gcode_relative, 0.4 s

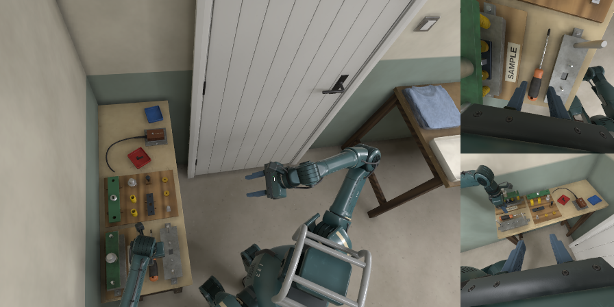R 347 -74 369, 46 53 -71, 82 -56 12, 50. L 398 306 102, 0 0 -100, -46 -89 0, 40. Base. Camera 184 316 1307, 28 -38 -88, -61 -78 15

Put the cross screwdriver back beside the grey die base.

T2 G91 G1 X0.9 Y-0.1 Z110.4
